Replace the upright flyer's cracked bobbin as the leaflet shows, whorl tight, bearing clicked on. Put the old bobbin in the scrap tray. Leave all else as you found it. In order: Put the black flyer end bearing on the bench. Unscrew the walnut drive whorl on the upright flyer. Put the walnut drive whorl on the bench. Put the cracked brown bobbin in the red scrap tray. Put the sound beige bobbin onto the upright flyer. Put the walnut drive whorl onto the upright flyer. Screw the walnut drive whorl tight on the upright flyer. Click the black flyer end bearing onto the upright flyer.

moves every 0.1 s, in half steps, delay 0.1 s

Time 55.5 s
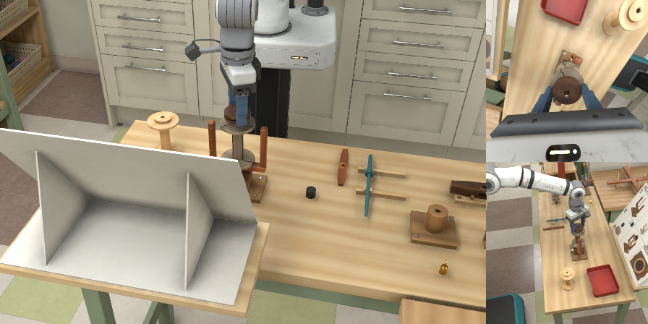C538 R493658493500600499456501590055e502568580

R500498500501388502500
R500498500501388502500
R500498500501388502500
R500498500501388502500
R500498500499388503500
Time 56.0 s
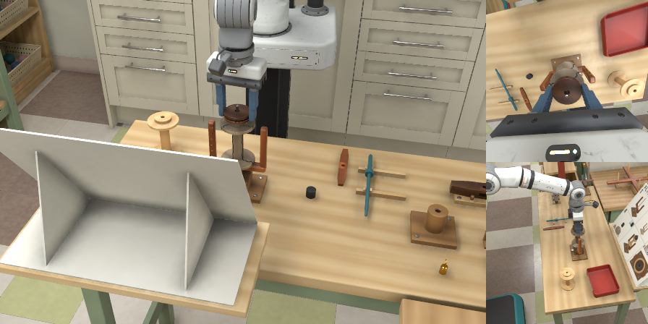C538 R492658493501600500400501502055e502568580

R500498500499388503500
R500498500499388503500
R500498500499388503500
R500498500499388503500
R500498500499388503500
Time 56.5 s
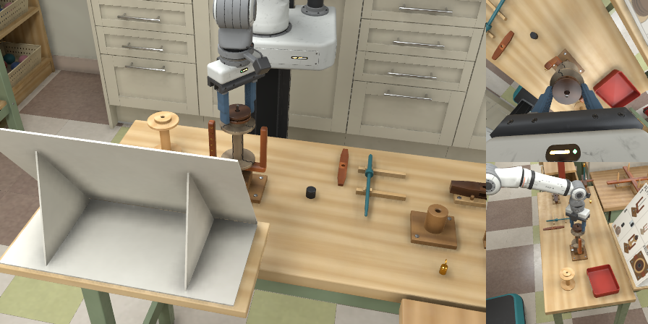C538 R492658493501600501436501423055e502569580

R501498502498388501500
R501498502498388501500
R501498502498388501500
R501498502498388501500
R501498502500388500500
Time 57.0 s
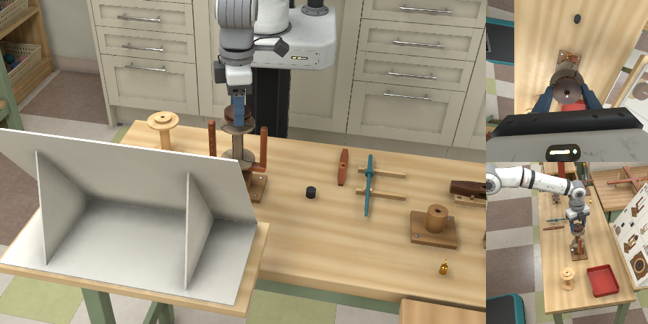C538 R492658493500600501531501405055e502569580

R501498502500396500500
R501498502500432500500
hold
hold
hold
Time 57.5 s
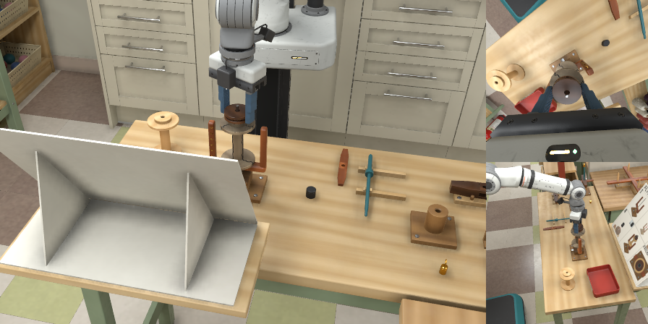C538 R492658493499600500579500439055e503568580

R501498502500500500510
R501498502500500500508
hold
hold
R500500500500524500500
R500500500499566498500
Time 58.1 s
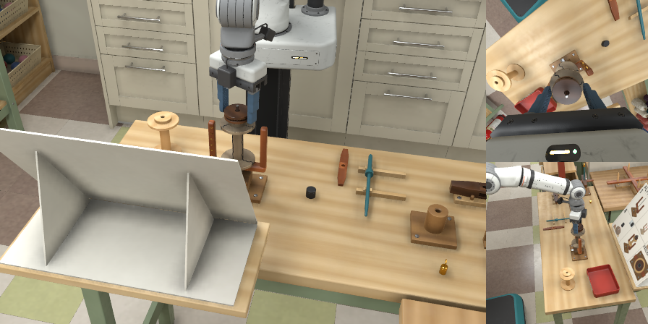C538 R493658493500600500578500438063e503568580

R500500500499600498500
R498500501499612498500
R500500500500612500500
R500500500500612500500
R500500500500612500500
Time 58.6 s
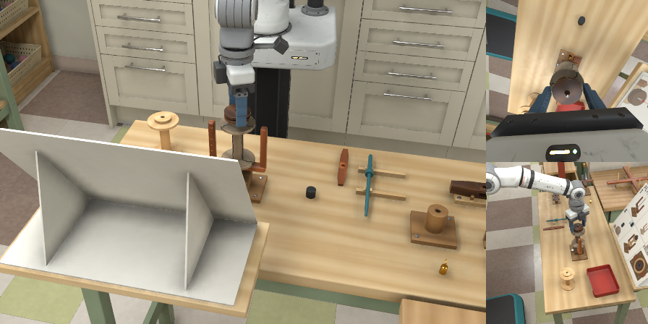C538 R493658493500600500501500400063e503568580

R500500500500612500500
R501498502499612498500
R501498502499610498500
R498498501500612500500
R500500500500612500500
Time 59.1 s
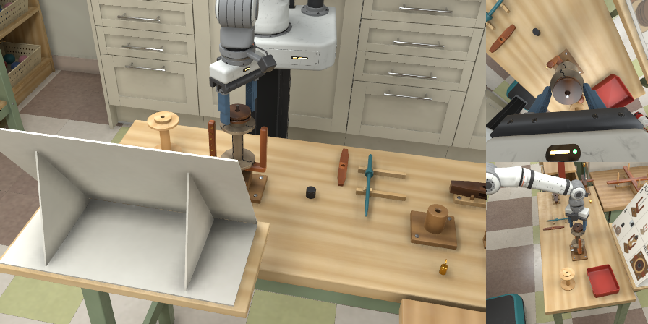C538 R493657493500600500417500444063e502568580

R500500500500612500500
R500500500499612498500
R500500500499612498500
R500500500500612500500
R501498502500612500500
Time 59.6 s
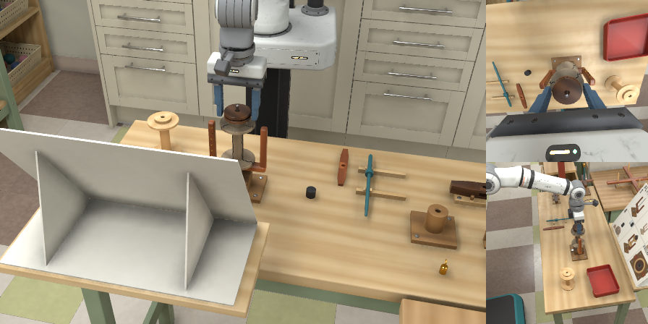C538 R492658493500600500408500540063e502568580

R500498500500612500500
R500500500499612498500
R500500500500612500500
R499500503500612500500
R500500500498610501500
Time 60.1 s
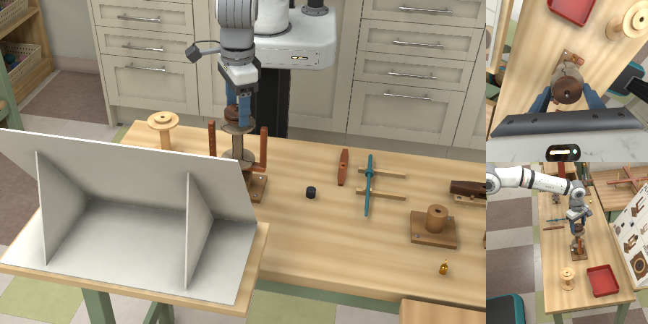C538 R493658493500600501484499599063e502568580

R500500500497610499500
R500498500499612498500
R498498501500612500500
R500500500500612500500
R503500501500588500500
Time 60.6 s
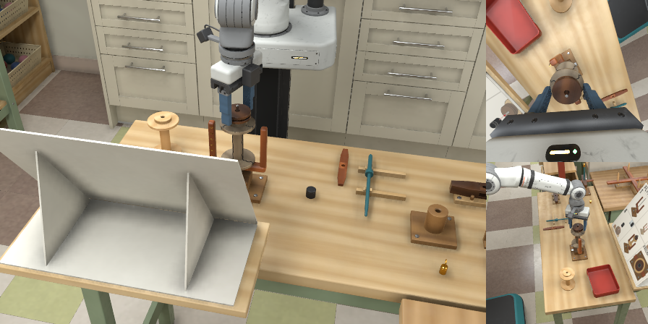C538 R492658493500600500574500567063e502568580

R501500502500546500500
hold
hold
R500498500500500500460
R500498500500500500460
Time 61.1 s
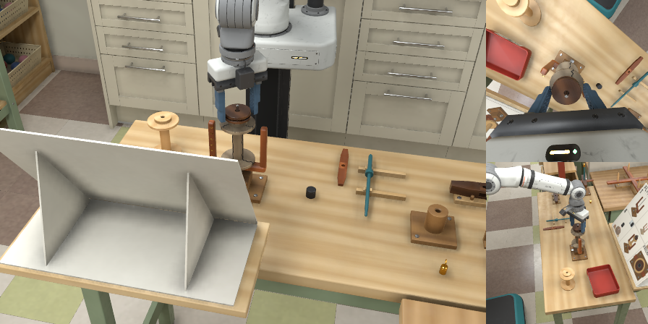C538 R493658493500600500591500542063e503568580

R500500500500500500460
R501500502500500500460
R501500502500500500490
R501500502500500500490
R501500502500500500490
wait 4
R501500502500454500500
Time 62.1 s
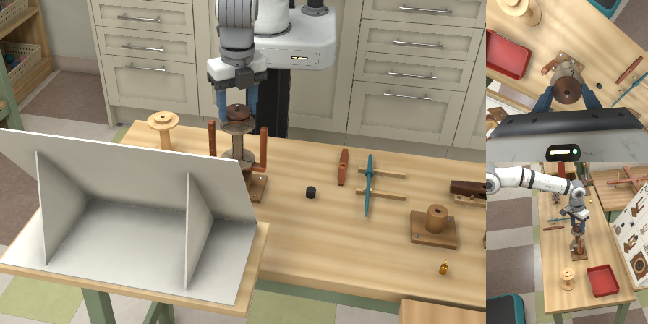C538 R492658493500600500591500542055e502568580

R501500502500410500500
R501500502500390500500
R501500502500388500500
R501500502500386500500
R501500502500386500500
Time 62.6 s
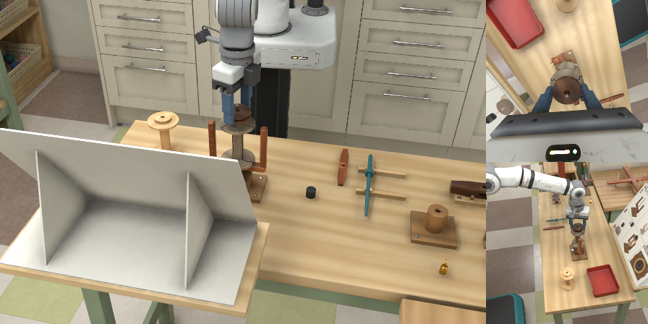C538 R492657493500600500534500594055e502568580

R501500502501386502500
R501500502501386502500
R501500502501386502500
R501500502503388501500
R501500502503388501500
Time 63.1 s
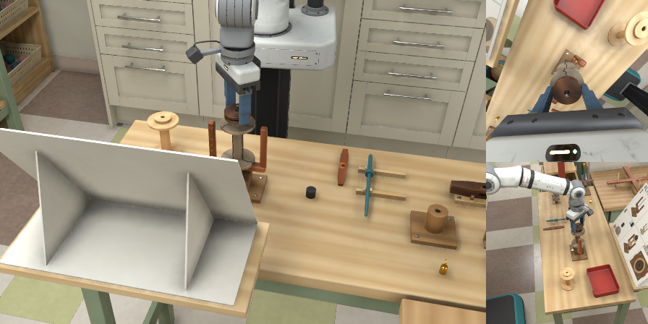C538 R492657493500600499439500579055e502568580

R501500502501386502500
R501500502501388502500
R501500502501388502500
R501500502501388502500
R501500502501388502500
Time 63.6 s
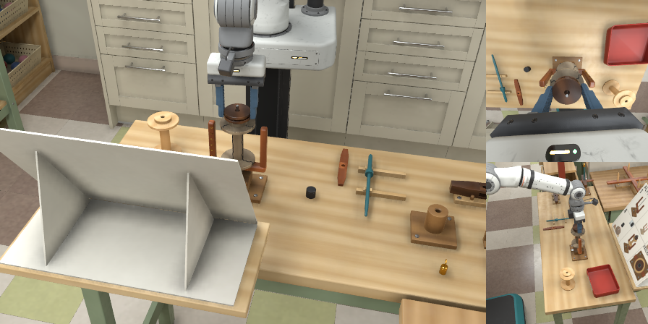C538 R492657493501600499400501492055e502568580

R501500502502388503500
R501500502499388503500
R501500502499388503500
R501500502499388503500
R501500502499388503500
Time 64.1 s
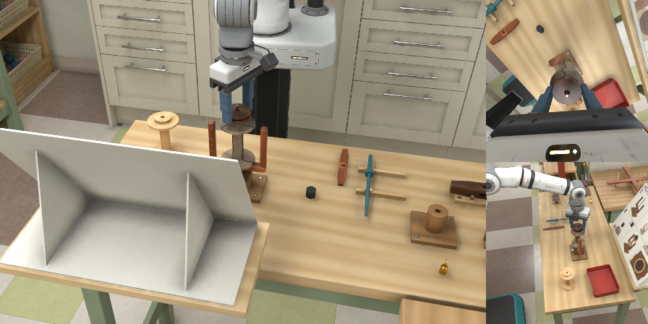C538 R492657493501600500453501412055e502568580

R500500500498388501500
R500500500500388500500
R500500500500388500500
R500500500500388500500
R500500500500394500500
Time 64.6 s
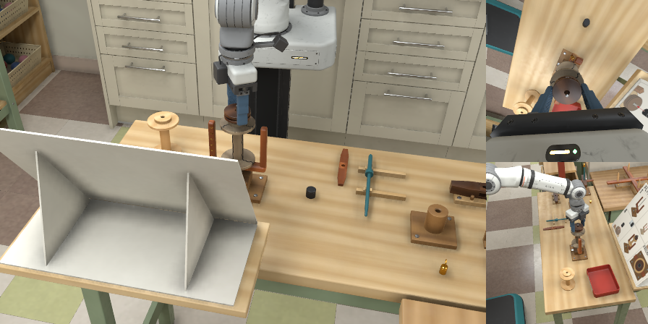C538 R492657493500600500549500413055e502568580

R500500500500432500500
R500500500500474500500
hold
hold
R500500500500500500510
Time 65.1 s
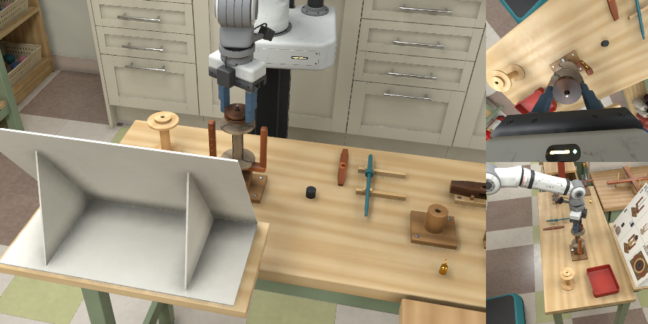C538 R492657493500600500579500438055e502568580

R500500500500500500508
hold
hold
R501500502500506500500
R501500502500544500500
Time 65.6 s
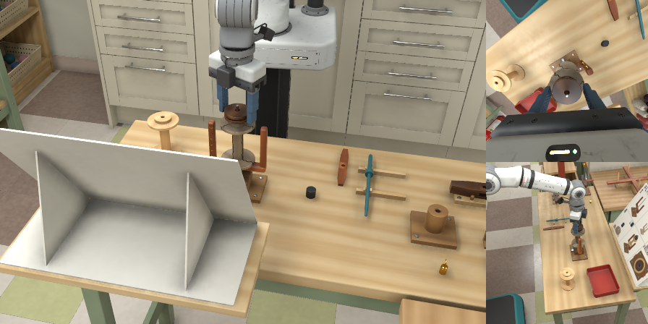C538 R492657493500600500578500437063e502568580

R500500500500584500500
R500498500500608500500
R500498500500612500500
R500500500498612501500
R500500500498612501500
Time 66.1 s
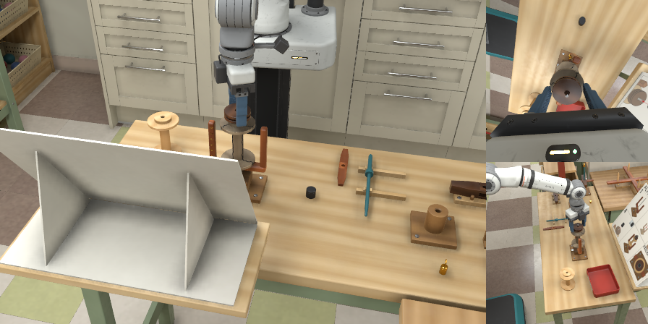C538 R493657493500600500501500400063e502568580

R500500500499612498500
R498498501499612498500
R498500501500612500500
R501500502500612500500
R503500501500612500500
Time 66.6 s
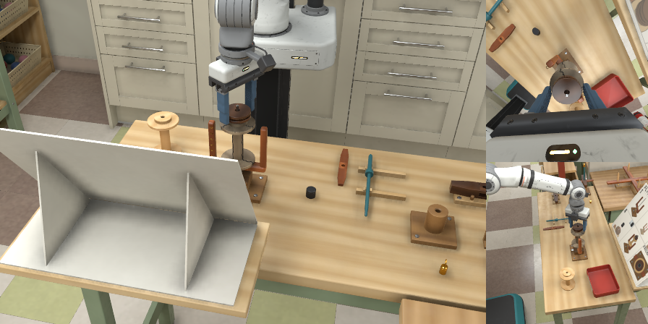C538 R493657493500600500417500445063e502568580

R500498500499612498500
R500498500499612498500
R498500501500612500500
R500500500500610500500
R500500500500610500500
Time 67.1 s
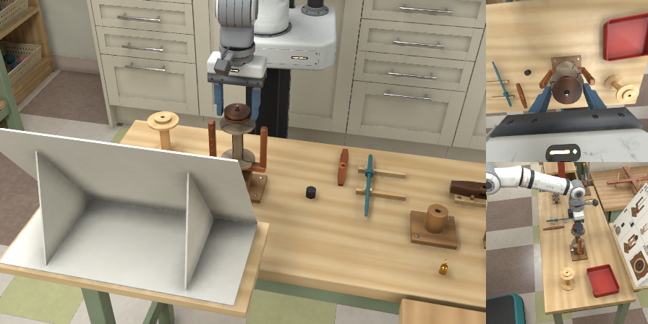C538 R492657493500600500408500540063e502568580

R500500500499612498500
R500500500499612498500
R500498500500612500500
R501498502500612500500
R501500502500612500500
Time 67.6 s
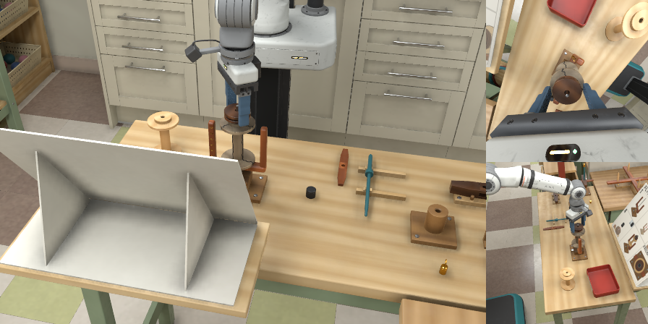C538 R493657493500600500484500599063e502568580

R500500500500612500500
R500500500500612500500
R500500500498612501500
R498500501498612501500
R500498500497604499500
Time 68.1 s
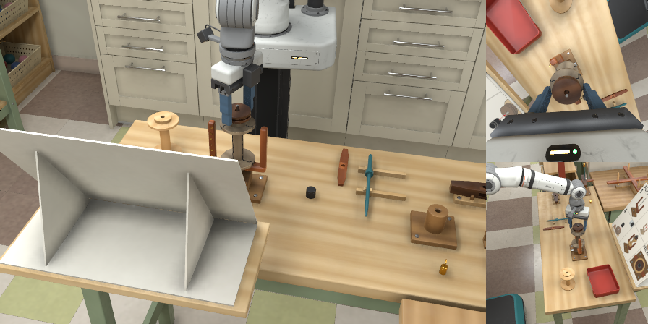C538 R493657493500600500574500567063e503568580

R500500500499568498500
hold
R500500500500504500500
R500498500500500500460
R501498502500500500460
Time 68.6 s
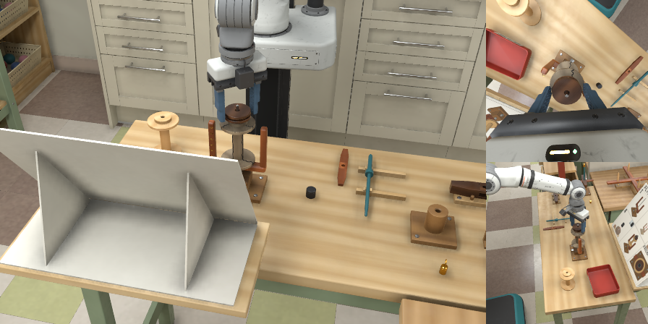C538 R493657493500600500591500542063e502568580

R500500500500500500460
R500500500500500500460
R501500502500500500490
R501500502500500500490
R501500502500500500490
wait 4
R501498502500456500500
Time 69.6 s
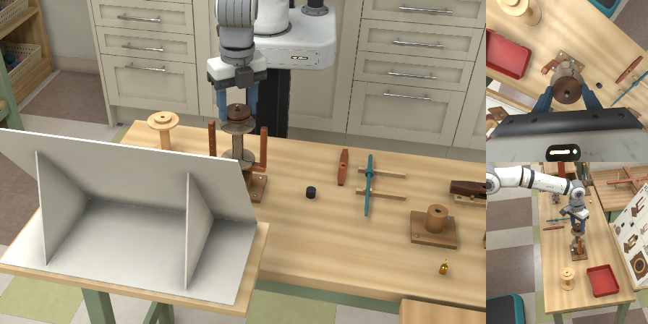C538 R492657493500600500591500542055e502568580

R501498502501410502500
R501496502501388502500
R501496502501388502500
R501494502500388500500
R501494502500388500500
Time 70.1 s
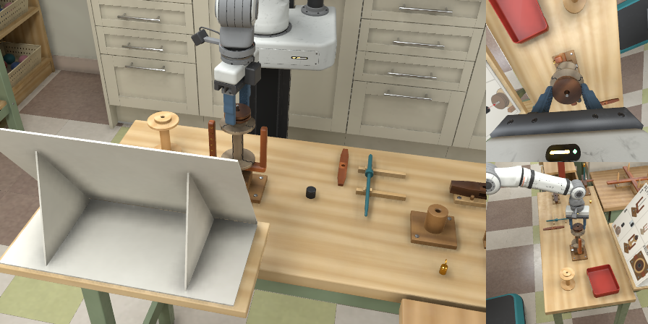C538 R492657493500600500524500597055e502568580

R501494502500388500500
R501492502500388500500
R501494502501388502500
R501494502501388502500
R501494502501388502500
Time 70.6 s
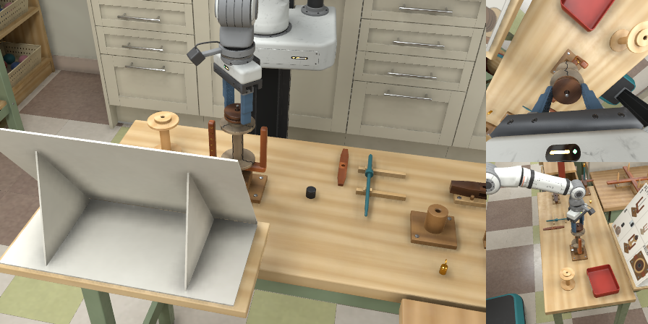C538 R492657493500600500431500573055e502568580

R501494502501388502500
R501494502501388502500
R500494500501388502500
R500494500501388502500
R500494500501388502500
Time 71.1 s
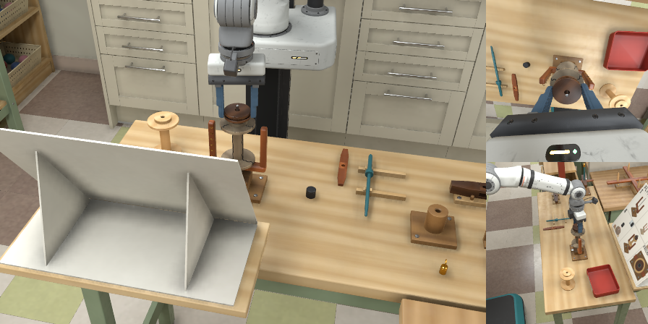C538 R492657493501600500402501482055e502568580

R500494500499388503500
R500494500499388503500
R501494502498388501500
R501494502498388501500
R501494502498388501500
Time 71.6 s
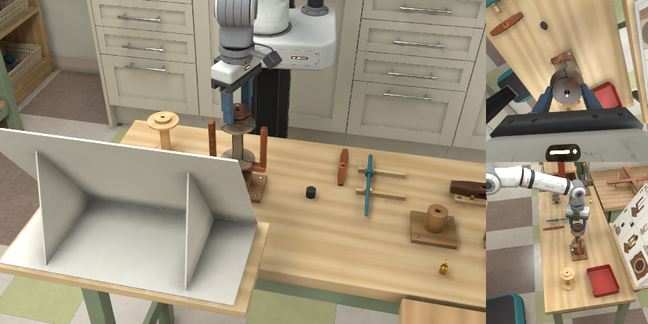C538 R492657493501600500462501408055e502568580

R501494502498388501500
R501494502498388501500
R501494502500388500500
R501494502500388500500
R501494502500396500500
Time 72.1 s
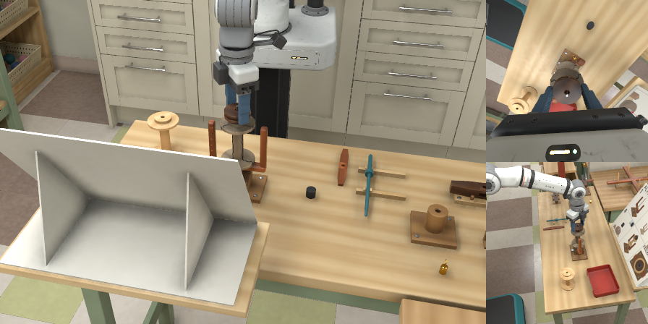C538 R492657493500600500557500418055e502568580

R501494502500432500500
R500500500500472500500
hold
hold
R498480501500508500500
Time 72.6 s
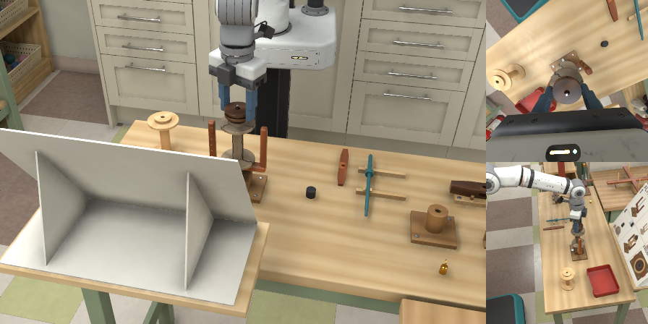C538 R493656493500600500579500439055e502568580

R501460502500518500500
R504442502500528500500
R511440505500534500500
R526450509500536500500
R545468515500538500500
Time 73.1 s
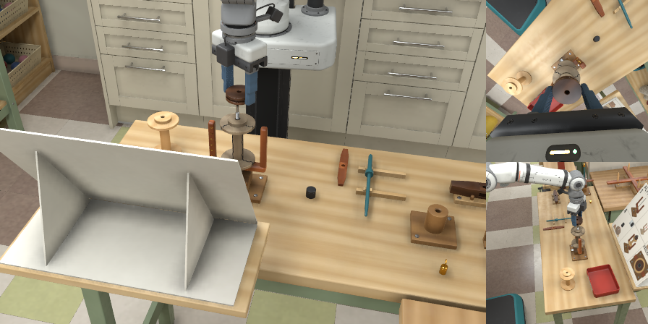C538 R495644494500600500562500422055e504564584

R568488524500538500500
R584508529500538500500
R589530530500538500500
R587548530500538500500
R577566527502536499500
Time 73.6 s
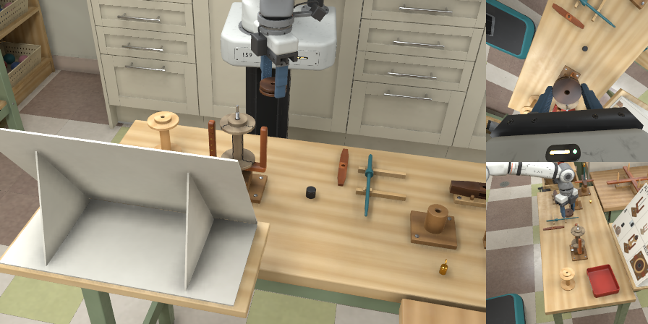C538 R515648501499600500532500405055e513560589

R566578522501536497500
R553592517499538498500
R542598515499538498500
R532602512500538500500
R526602509500538500500
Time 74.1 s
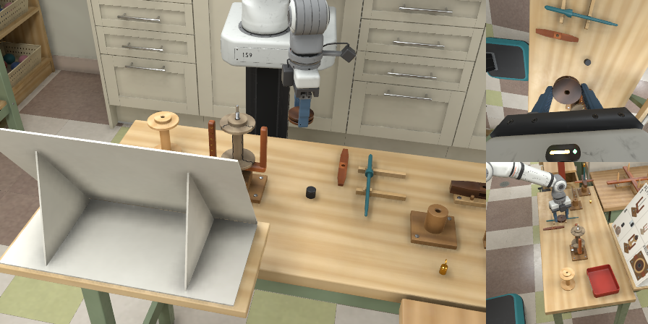C538 R528671505500600500499500400055e519565584

R517604507500538500500
R512602506499536498500
R508594504499536498500
R506584501500538500500
R503572501500538500500
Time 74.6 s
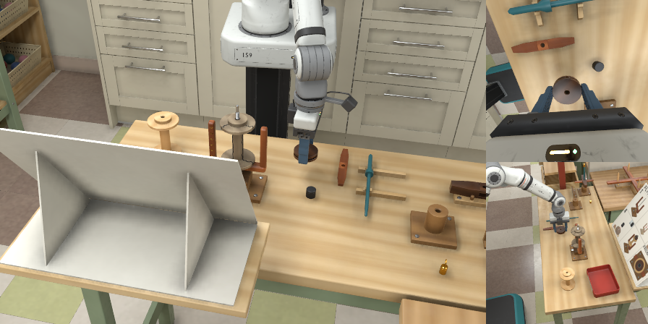C538 R532697506500600501466501406055e522576574

R501558502500536500500
R499538503500530500500
R500522500498522501500
R500510500498512501500
hold
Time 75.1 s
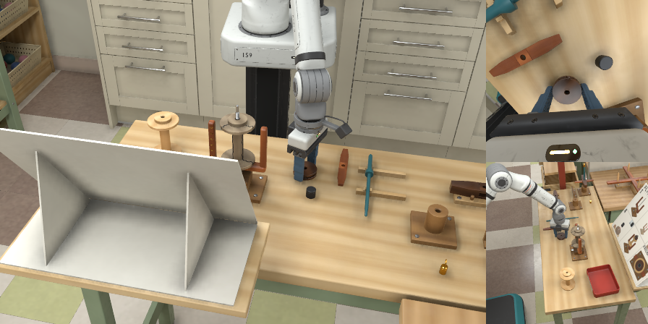C538 R532706506500600500445500417055e522581570

hold
R500500500
hold
hold
hold
R500500500500500500518
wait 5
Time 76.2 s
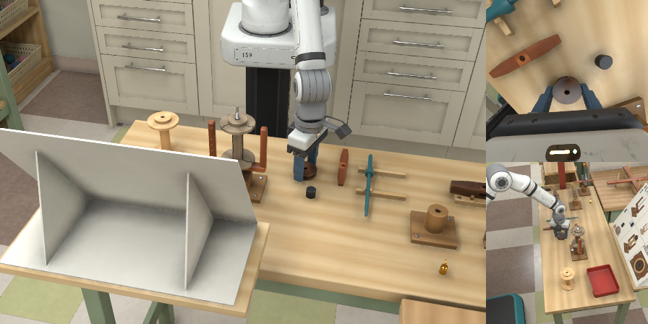C538 R532706506500600500444500417062e522581570

hold
hold
hold
hold
R500480500500506500487
R500460500500512500500
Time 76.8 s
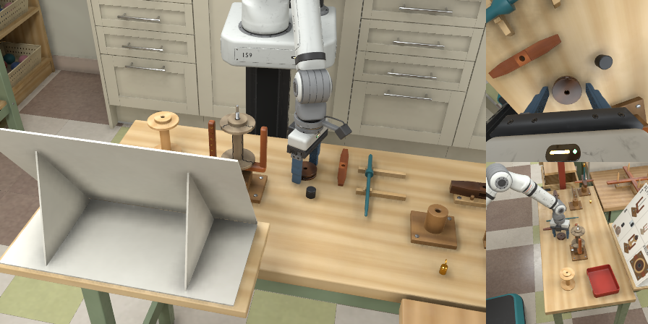C538 R532705506500600500443500418073e522580570

R498434501499520498500
R498418501500524500500
R496404498500528500500
R493396497500528500500
R488392496500528500500
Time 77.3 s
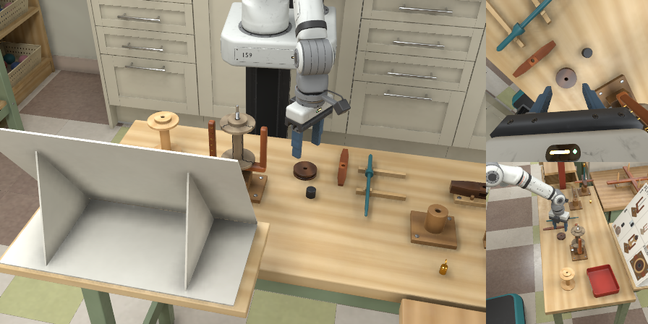C538 R531684506500600500427500431060e521569579

R484390494500528500500
R480392492500528500500
R472396491500528500500
R459402487502528499500
R446408482502528499500
